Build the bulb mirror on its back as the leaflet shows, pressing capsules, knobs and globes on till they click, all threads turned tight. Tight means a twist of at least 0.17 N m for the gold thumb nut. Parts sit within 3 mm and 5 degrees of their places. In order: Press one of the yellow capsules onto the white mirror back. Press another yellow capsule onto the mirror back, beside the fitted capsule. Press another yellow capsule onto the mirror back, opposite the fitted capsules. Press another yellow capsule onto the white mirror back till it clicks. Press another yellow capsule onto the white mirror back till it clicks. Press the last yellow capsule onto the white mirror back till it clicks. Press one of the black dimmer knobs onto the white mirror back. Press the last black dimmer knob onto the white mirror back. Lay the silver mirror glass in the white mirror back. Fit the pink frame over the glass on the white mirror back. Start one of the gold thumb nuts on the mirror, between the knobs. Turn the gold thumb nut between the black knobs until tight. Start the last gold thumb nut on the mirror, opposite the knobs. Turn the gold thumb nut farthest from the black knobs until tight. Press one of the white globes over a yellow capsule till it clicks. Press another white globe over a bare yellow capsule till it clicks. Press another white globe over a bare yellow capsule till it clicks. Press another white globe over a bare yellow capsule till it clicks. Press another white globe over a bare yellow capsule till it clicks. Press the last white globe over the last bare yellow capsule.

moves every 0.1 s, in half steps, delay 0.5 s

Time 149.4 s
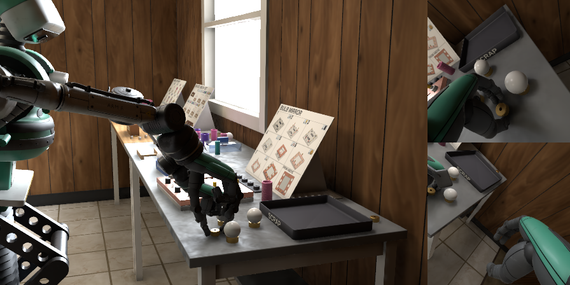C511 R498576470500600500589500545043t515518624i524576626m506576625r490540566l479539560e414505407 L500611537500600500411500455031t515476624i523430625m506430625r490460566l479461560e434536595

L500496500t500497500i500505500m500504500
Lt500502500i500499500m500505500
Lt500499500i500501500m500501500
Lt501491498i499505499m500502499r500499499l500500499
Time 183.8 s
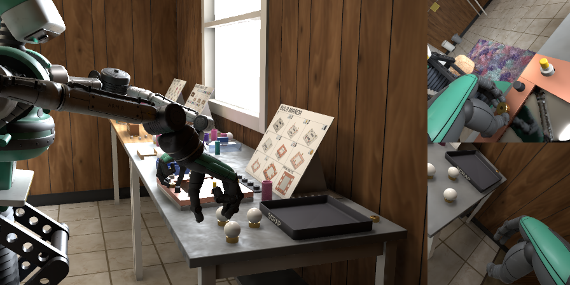C511 R498576470500600500589500545043t515518624i524576626m506576625r490540566l479539560e414505407 L465601614499600499598500482016t517470624i524438625m506439625r490457556l478458551e418523632

Lt499484496i499507498m500506498
Lt500495499i499502500m500502500
Lt501500500i499499500m500499500
Lt501501500i500499500
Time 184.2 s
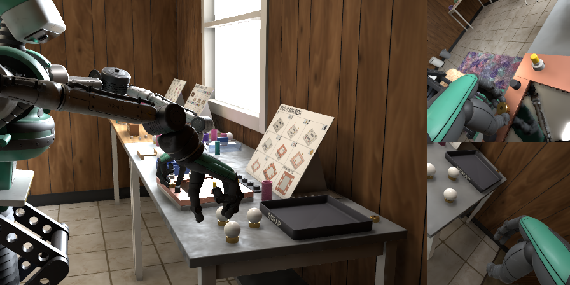C511 R498576470500600500589500545043t515518624i524576626m506576625r490540566l479539560e414505407 L465601614499600499597500477016t517470624i524438625m506439625r490457556l478458551e418523632

Lt500501499i500498499m500498499
Lt500502500i500498500m500497500
Lt500504500i500495500m500494500r500501501l500501501
Lt499504500r500501502l500500503
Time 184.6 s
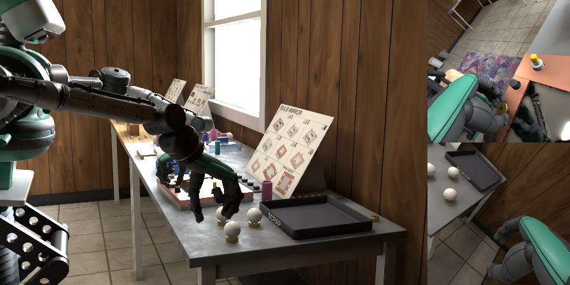C511 R498576470500600500589500545043t515518624i524576626m506576625r490540566l479539560e414505407 L465601614499600499597500477018t516471625i524437625m506438625r490457556l478458551e418523632

Lt499502500i500497500m500496500r500502506l501502505
Lr500501504l500501503
L498498500t499500500r500502506l501502505
L498496500i500499501r500501505
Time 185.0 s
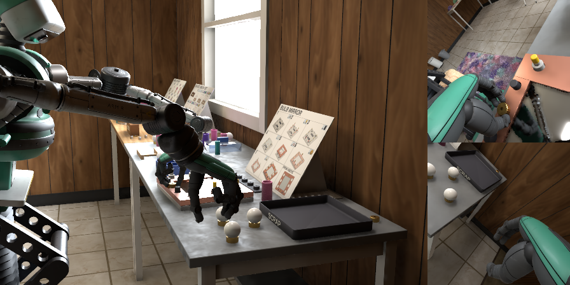C511 R498576470500600500589500545043t515518624i524576626m506576625r490540566l479539560e414505407 L465601614500600500597500477023t517474625i524435625m506435625r490457556l478458551e418523632

L500492500500492500500e502492499
L500494500500454500500i500499500r500500502l500500501e500500502
L500498500500416500500l500500501
L500502500500396500500
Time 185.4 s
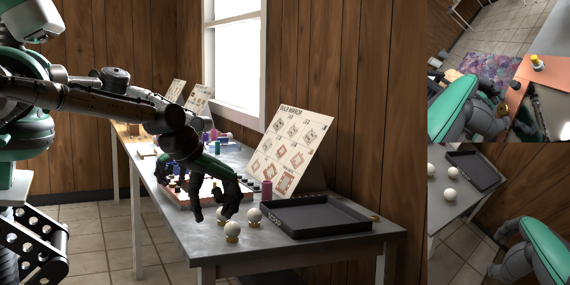C511 R498576470500600500589500545043t515518624i524576626m506576625r490540566l479539560e414505407 L465601615500600500597500477030t516476625i524431625m506431625r490459561l478460556e418522632

L500500502498392500500e468512533
L500498502498392500500
L500496502498392500500
L500498502498392500500e430500552
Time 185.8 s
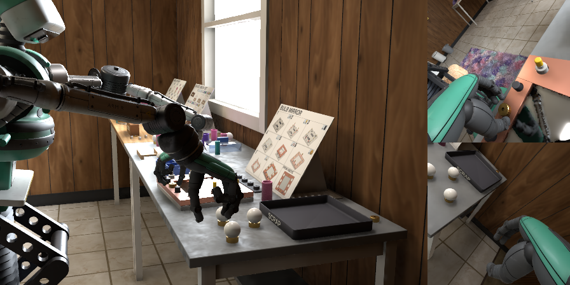C511 R498576470500600500589500545043t515518624i524576626m506576625r490540566l479539560e414505407 L465600614500600500600500499031t515476625i524430626m506430625r490460566l479461559e417523633

L500500502498392500500
L500498500498390500500
L498498500498390500500e410488543
L498498501499392498500
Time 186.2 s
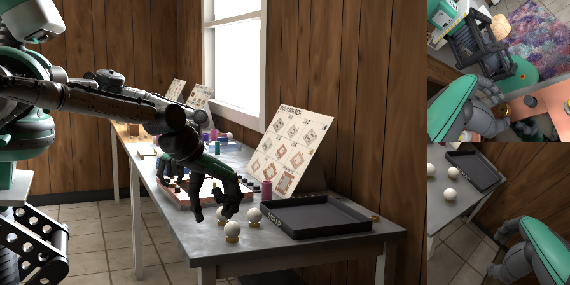C511 R498576470500600500589500545043t515518624i524576626m506576625r490540566l479539560e414505407 L465600614500600501571500571031t515476625i524430625m506430625r490460566l479461560e407525641

L498498501500394498500
L498500500498408500500
L500498498499422498500e455480510
L500500500500430498500
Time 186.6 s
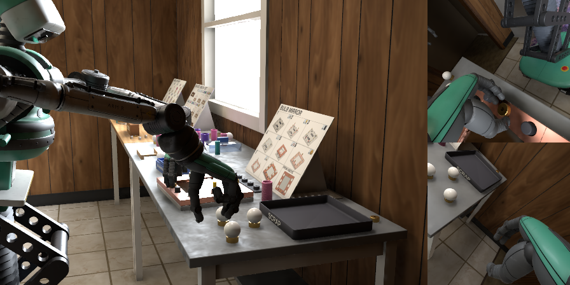C511 R498576470500600500589500545043t515518624i524576626m506576625r490540566l479539560e414505407 L465600614499600501498499600031t515476625i524430625m506430625r490460566l479461560e390524651

L499498498500434498500
L499500498498436500500
L499498498498436500500
L498500500500432500500
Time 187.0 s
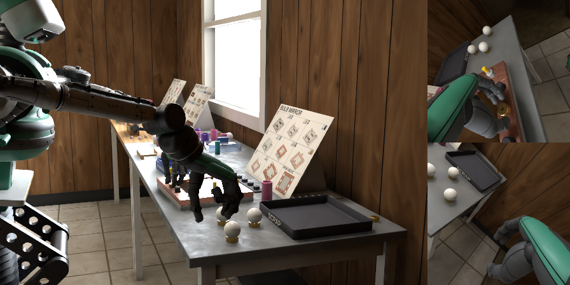C511 R498576470500600500589500545043t515518624i524576626m506576625r490540566l479539560e414505407 L465601615498600500432499574031t515476625i524430625m506430625r490460566l479461560e376520655

L500500500500424500500
L502500500500416500500
L502498500502406500500
L502500500502396500500
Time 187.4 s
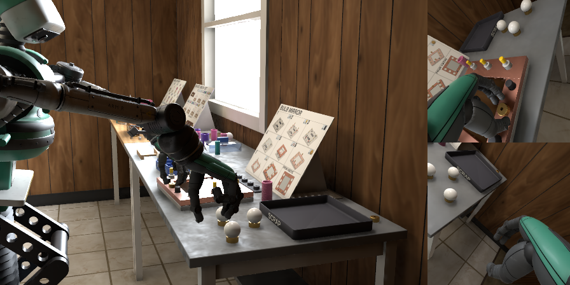C511 R498576470500600500589500545043t515518624i524576626m506576625r490540566l479539560e414505407 L465600614499600500406499533031t515476625i524430625m506430625r490460566l479461560e372519656

L500500500502392500500e590516474
L500502502501392502500
L500502500501392502500e594518458
L499506498501396502500
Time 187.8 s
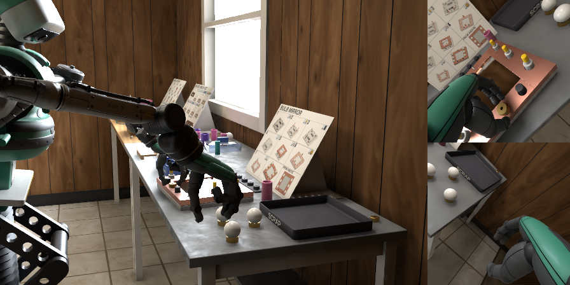C511 R498576470500600500589500545043t515518624i524576626m506576625r490540566l479539560e414505407 L465600614499600499403499476031t515476625i524430625m506430625r490460566l479461560e377522655

L499504498501430502500
hold
hold
hold
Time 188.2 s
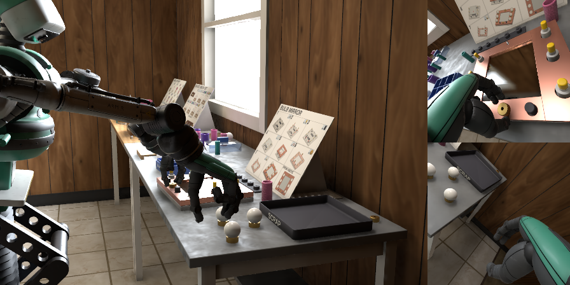C511 R498576470500600500589500545043t515518624i524576626m506576625r490540566l479539560e414505407 L465600615500600499448500414031t515476625i524430625m506430625r490460566l479461560e395526649

Lt500497500i500502500m500501501
L500500500500498502500t500494500i500505500m500504501
Li500505500m500505500
L500502500500500500500t500495500i500505500m500506500
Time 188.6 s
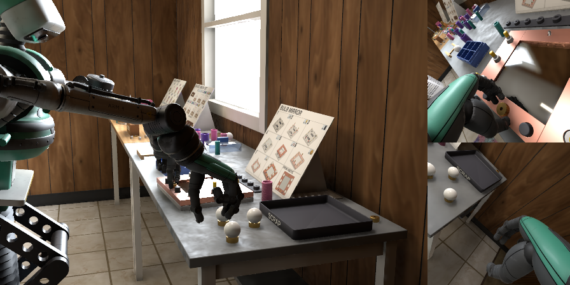C511 R498576470500600500589500545043t515518624i524576626m506576625r490540566l479539560e414505407 L465601615500600500487500401031t515476625i524430625m506430625r490460566l479461560e402529645

Lt499500500i500505500m500506500
L500500500500502500500t500501500i500505500m500505500
L500498500500510500500t500496499i499502499m500502499
L500500500500522500500t501487496i499504498m500504497r500500498l500500498
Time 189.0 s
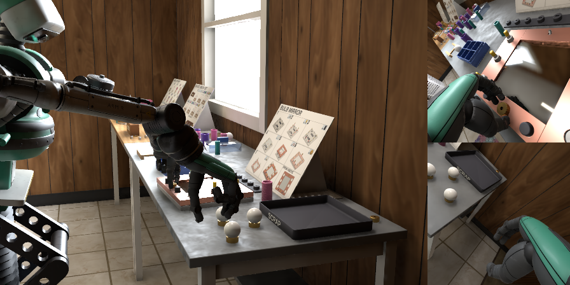C511 R498576470500600500589500545043t515518624i524576626m506576625r490540566l479539560e414505407 L465601615499600500487500401025t515473625i524433625m506433626r490460566l479461560e402529644

L500500500500556500500t502480494i498507497m499507496r500500497l501500497e464482524
L500498500500588500500t502479493i499509497m499508496r500500497
L500496500499602498500i499509497r500500497l501499497
L500496500499606498500t501481494i499510497r500500497e410480534
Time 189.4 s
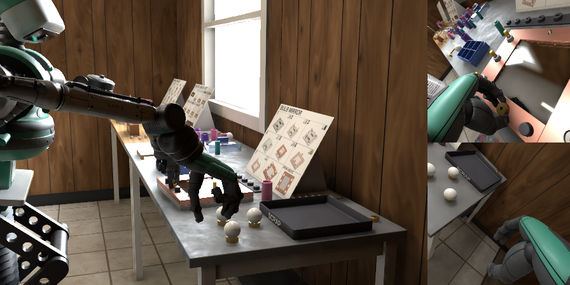C511 R498576470500600500589500545043t515518624i524576626m506576625r490540566l479539560e414505407 L465601615499600500486500401020t515473625i524437626m506438626r490460566l479461560e401529645

L502496500500608498500t500482494r500500497l500500498
L502496500500606498500r500500497l500500498
L500496500499594498500e444482512
L500496500498582500500r500499497l500499498
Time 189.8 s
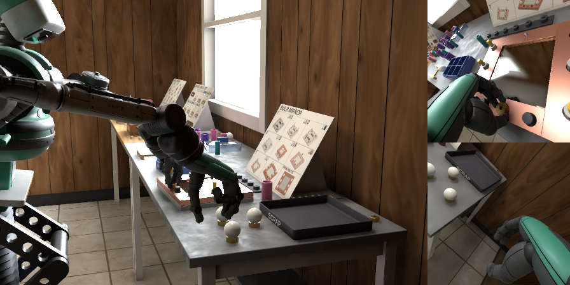C511 R498576470500600500589500545043t515518624i524576626m506576625r490540566l479539560e414505407 L465602614499600500442499419016t516469624i524437625m505439625r490460563l479461557e390525651

L500496498498574500500e487478503
L500496498499568498500
L500496500499564498500m501509497r499499499l500499499
L502496500500562498500
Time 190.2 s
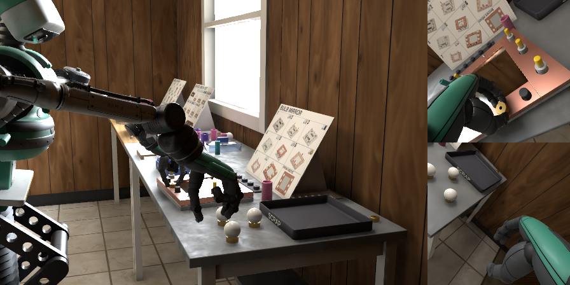C511 R498576470500600500589500545043t515518624i524576626m506576625r490540566l479539560e414505407 L465602615498600501402499483016t516469624i524438625m505438625r490460559l479460554e374521655

L502496499500564500500
L500496498500570500500r500498499l500499499
L500496498498574500500
L500496498498586500500
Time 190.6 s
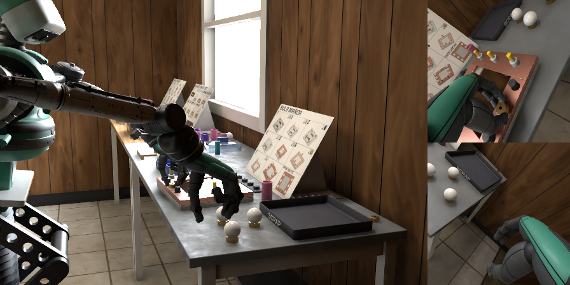C511 R498576470500600500589500545043t515518624i524576626m506576625r490540566l479539560e414505407 L465602615499600500406499535016t515469624i524438625m505438625r490459557l479460552e373518656

L499496498500598500500
L499496496500606500500
L499496496500608500500
L499496498500608500500e589508455
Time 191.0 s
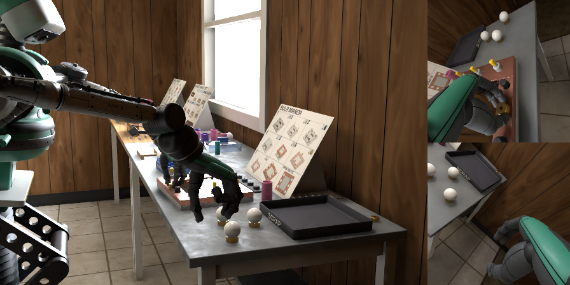C511 R498576470500600500589500545043t515518624i524576626m506576625r490540566l479539560e414505407 L465602615499600501434499575016t516469624i525438625m506438625r490457556l478458551e379520655

L497498497502606500500
L497498497502606500500e578498448
L497498497501608502500
L496496499503608503500t499481493m500507496
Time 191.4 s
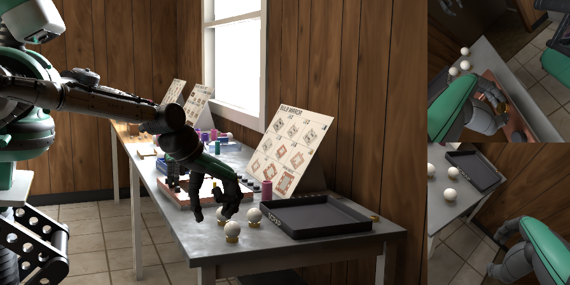C511 R498576470500600500589500545043t515518624i524576626m506576625r490540566l479539560e414505407 L466602615500600500500500600016t516469624i525438625m506439625r490457556l478458551e394525649

L496498499504608501500e544488459
L496498499504608501500
L496496499504604501500
L498496500504572501500e511482488
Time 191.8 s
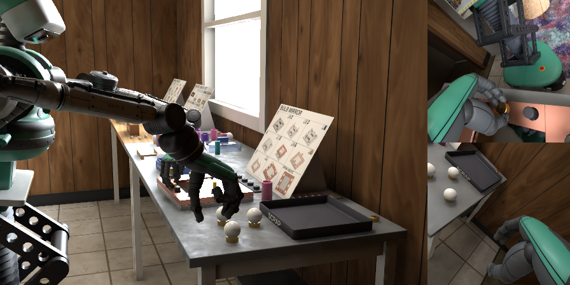C511 R498576470500600500589500545043t515518624i524576626m506576625r490540566l479539560e414505407 L466602615501600499571500571016t516469624i524438625m506439625r490457556l478458551e411525639

L498496500502532500500
hold
Lt498482494m499508497
Lt498484495i498508497m499507497
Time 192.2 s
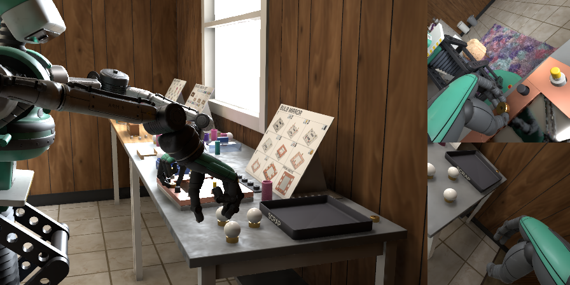C511 R499576470500600500589500545043t515518624i524576626m506576625r490540566l479539560e414505407 L465602614500600499600500500016t516469624i525438625m507439625r490457556l478458551e418523632

L498496501t499493498i499503499m500503499
Lt500501500i500499500m501500500
Li500499500m501499500
Lt500501500i500498500m500498500
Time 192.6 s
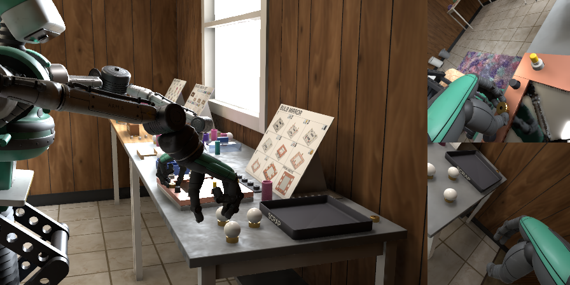C511 R498576470500600500589500545043t515518624i524576626m506576625r490540566l479539560e414505407 L466602614500600499597500477016t516469624i525438625m506439625r490457556l478458551e418522632

L498498501t500501500i500498500m500497500
Lt500504500i500495500m500495500
Lt500505500m500495500r500501502l500501501
Lt499504500i499497500m500496500r500502506l500502503
Lt499501500r500502504l500501505
Li499499500r500501506l501501503
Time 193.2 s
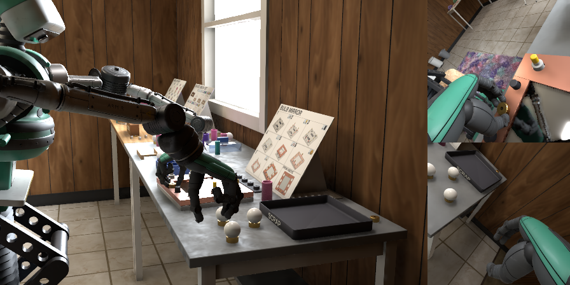C511 R498576470500600500589500545043t515518624i524576626m506576625r490540566l479539560e414505407 L465601614500600499597500477021t516472624i525436625m507437625r490457556l478458551e418522632

L500498500r500501505l501502504
L500494500500496500500
L500494500500464500500r500500502l501501504
L500496500500422500500r500500501l501500502
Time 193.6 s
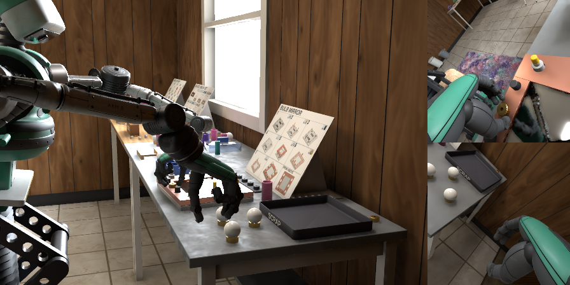C511 R498576470500600500589500545043t515518624i524576626m506576625r490540566l479539560e414505407 L465601615500600500597500477031t516477624i524431625m507431625r490459560l478459553e418522632

L500500502500398500500e479516522
L500500502500392500500
L500498500500392500500e456506539
L500498500498392500500
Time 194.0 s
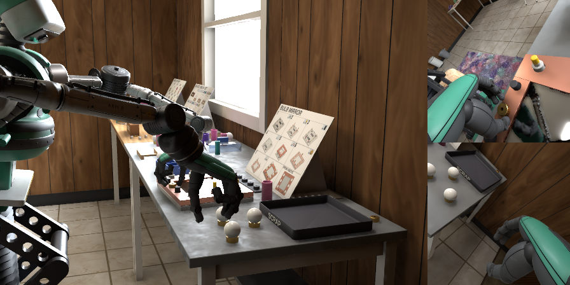C511 R498576470500600500589500545043t515518624i524576626m506576625r490540566l479539560e414505407 L465600614500600500598500481031t515476624i524430625m507430625r490460565l479461558e418522632

L500498502498392500500e430500552
L500498502498392500500
L500498500498392500500e414492550
L500498500498392500500
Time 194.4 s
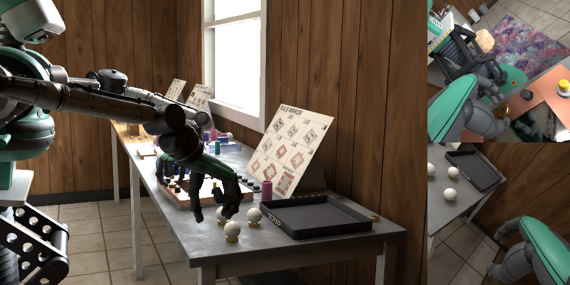C511 R498576470500600500589500545043t515518624i524576626m506576625r490540566l479539560e414505407 L465601614500600501585500552031t515476624i523430625m507430625r490460566l479461559e411525638

L500498500499390498500
L498498501500392498500e413480529
L498498500500404498500
L500498498499420498500
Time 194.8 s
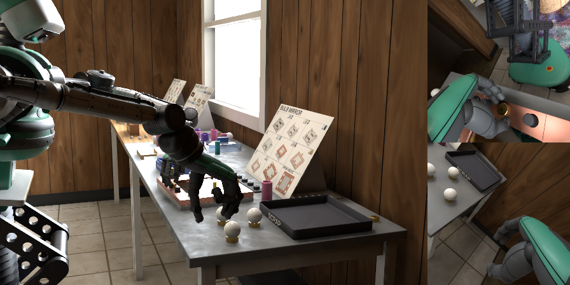C511 R498576470500600500589500545043t515518624i524576626m506576625r490540566l479539560e414505407 L465600615499600501522499597031t515476624i523430625m507430625r490460566l479461559e396524648

L500498498499428498500
L498498500500432498500
L499498498500436500500
L499498498498438500500
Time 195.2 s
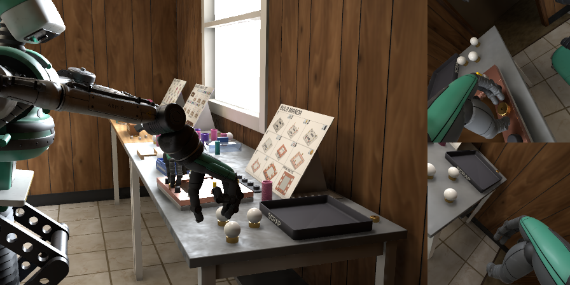C511 R498576470500600500589500545043t515518624i524576626m506576625r490540566l479539560e414505407 L465601615498600501446498584031t515476624i523430625m507430625r490460566l479461559e379521655

L500500500500434500500
L500500500500426500500
L502500500500418500500
L502500500502408500500
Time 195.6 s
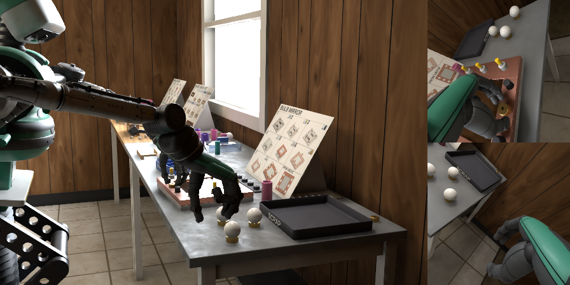C511 R498576470500600500589500545043t515518624i524576626m506576625r490540566l479539560e414505407 L465600615499600501411499545031t515476624i523430625m507430625r490460566l479461559e373519656

L502500500502398500500e569512485
L500500500502392500500
L500498500502392500500e594514468
L499502498501392502500
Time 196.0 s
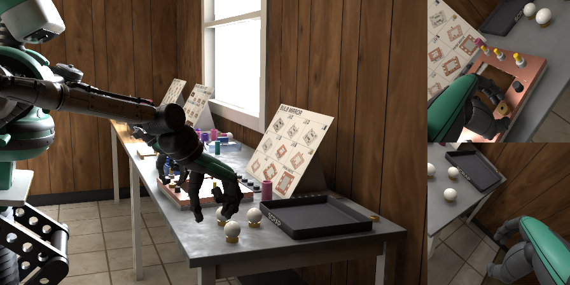C511 R498576470500600500589500545043t515518624i524576626m506576625r490540566l479539560e414505407 L465600615499600499400499496031t515476624i523430625m507430625r490460566l479461559e374521655

L500506498501392502500
L499506498501424504500e562520463
L497504497501466504500
hold
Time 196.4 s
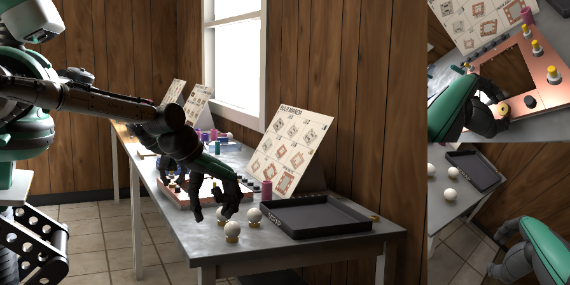C511 R498576470500600500589500545043t515518624i524576626m506576625r490540566l479539560e414505407 L465600615500600499430499429031t515476624i523430625m507430625r490460566l479461559e389524651

L498500500
Lm500501500
Lt500496500i500504500m500505500
L500498500500502500500
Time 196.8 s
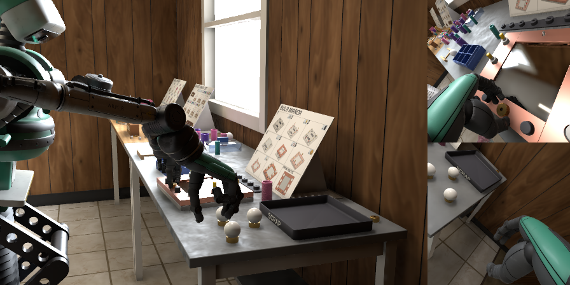C511 R499576470500600500589500545043t515518624i524576626m506576625r490540566l479539560e414505407 L465601615500600500486500401031t515476624i523430625m507430625r490460566l479461559e402528645

L500498500t500496500i500504500m500505500
Lt500496500i500504500m500505500
Lt500496500i500504500m500505500
Lt500501500i500504500m499500500
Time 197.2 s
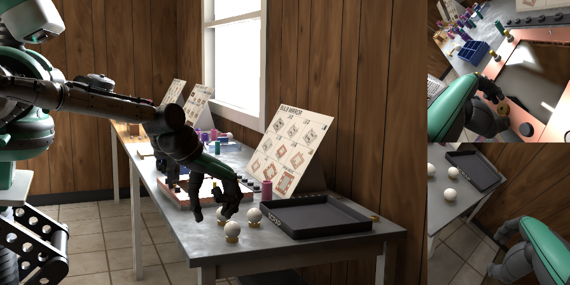C511 R498576470500600500589500545043t515518624i524576626m506576625r490540566l479539560e414505407 L465601615499600500487500401030t515476624i523430625m507431625r490460566l479461559e402528644

L500500500500506500500i500505500
L500500500500516500500t500494499i500502500m500504499
L500500500500546498500t501486497i499504498m500508498r500500497l500499498
L500500500500582498500i499504498l500500497e441478533
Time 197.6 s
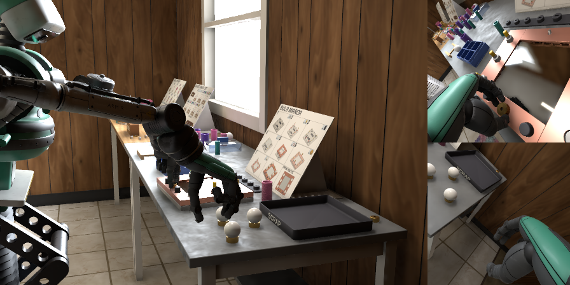C511 R498576470500600500589500545043t515518624i524576626m506576625r490540566l479539560e414505407 L465601615499600500486500401020t515472624i524436625m507437626r490460566l479461559e402528645

L500498500500602500500t500486496i499506498m500507497r500500497l501500497
L500498500500608500500t500484495i499507498m500508496r500500497l501500498
L500498500499608498500t500482495m500509496r500500497l501499498
L500498500499608498500t500481494i499509497m499510496r500500497l500500498e419480522
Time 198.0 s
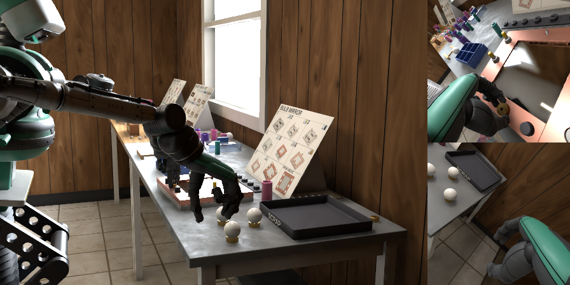C511 R498576470500600500589500545043t515518624i524576626m506576625r490540566l479539560e414505407 L465601615499600500477500403019t515472624i524438626m506438626r490460566l479461559e399527647

L500498500500598498500r500500497l500500498
L500498500499586498500t500481494l500500498e468480505
L500498500498578500500m500511495r500499498l500499498
L500498500498570500500
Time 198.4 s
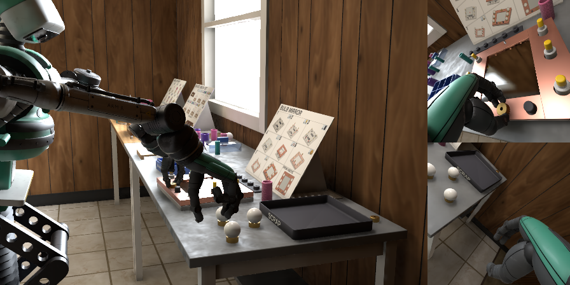C511 R498576470500600500589500545043t515518624i524576626m506576625r490540566l479539560e414505407 L465601615499600500417499444017t516471624i524438625m507438625r490460562l479461556e381523654

L500498500499564498500
L500498500500562498500r499499499l500499499
L500496500500564500500t500486496i498506498m500508497e515516497
L500496500500570500500t500485495m500509496r500499499l500499499e517534496
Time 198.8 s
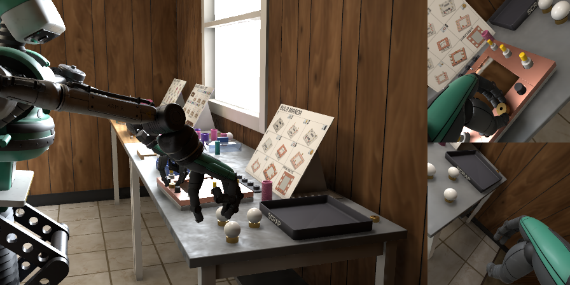C511 R498576470500600500589500545043t515518624i524576626m506576625r490540566l479539560e414505407 L465601615499600501401499510016t516470624i524438625m506438625r490460558l479460553e373519656

L500498500499576498500t500483495i498507498r500499499e524542493
L500498500499586498500t499485495
L499496498500598500500t498487496i499507498m499507497r500499499
L499496498500582500500t497487496i499509497
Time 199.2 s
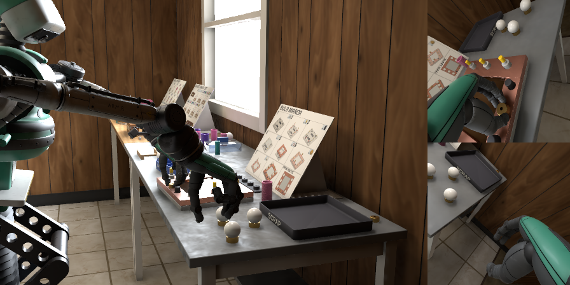C511 R498576470500600500589500545043t515518624i524576626m506576625r490540566l479539560e414505407 L465601615499600501416499555017t516470624i524438625m506438625r490459557l479459551e375519655

L499498498500542500500
Lt496485495m500506497
Lt495482494i499509497m500507497
Lt495481494
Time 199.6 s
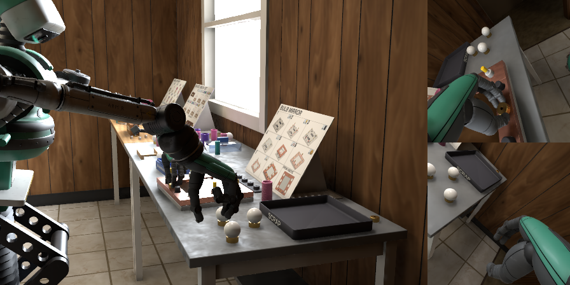C511 R498576470500600500589500545043t515518624i524576626m506576625r490540566l479539560e414505407 L466601615500600500461500592017t518470624i523436626m506439625r490458556l478459551e384526653

L498498500500516500500
L498498500500542500500
L498498500500560500500
L499498498502564500500t494482494e555500474
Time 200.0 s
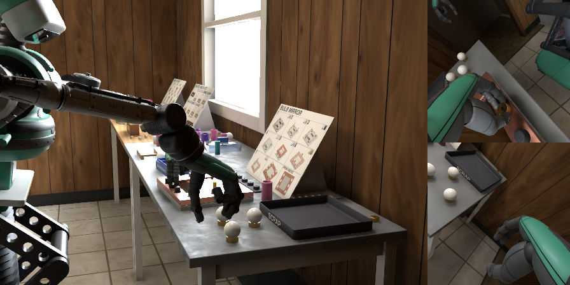C511 R498576470500600500589500545043t515518624i524576626m506576625r490540566l479539560e414505407 L466601615500600500488500599016t519470624i523438625m505440625r490457556l478459551e388527651

L499498498502552500500
hold
L496498499500508500500t491482494i499510497
hold
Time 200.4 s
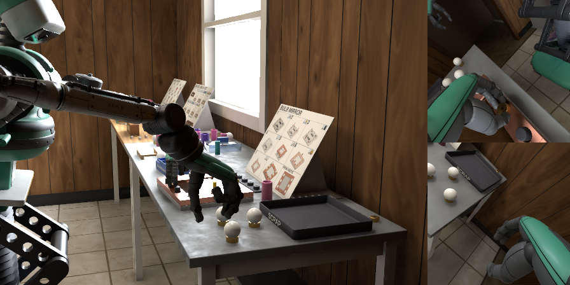C511 R498576470500600500589500545043t515518624i524576626m506576625r490540566l479539560e414505407 L466601615500600500508500600015t518469624i524438625m505440625r490457556l478459551e394529649

Lt490482493m501506497
L496498499502516500500
L496498499502542500500
L496498501502560500500t489482493
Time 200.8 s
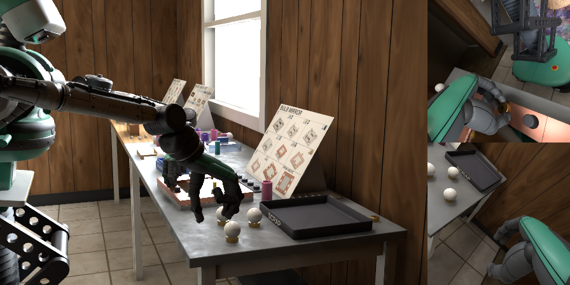C511 R499576470500600500589500545043t515518624i524576626m506576625r490540566l479539560e414505407 L466601614500600500536500593015t520469624i524437625m505441625r490457556l478459551e400529646

L496500501502566500500e544496469
L495500503502552500500t501484495i498513496m501505498
L496500507502526500500t510489498i498511497m500504499
Lm500504499
